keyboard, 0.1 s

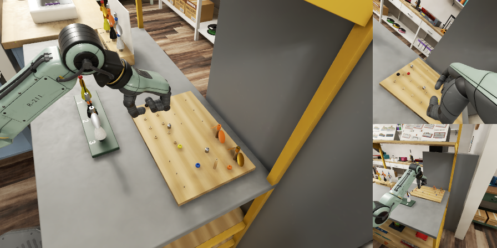R -76 442 472, 2 100 2, 84 -3 54, 10, tips 22 36 129, 23 77 130, 8 53 89, -14 48 80. Base. Camera 570, 4 72 70, 100 -6 0

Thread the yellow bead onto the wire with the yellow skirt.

> d18 f12 s7 e1
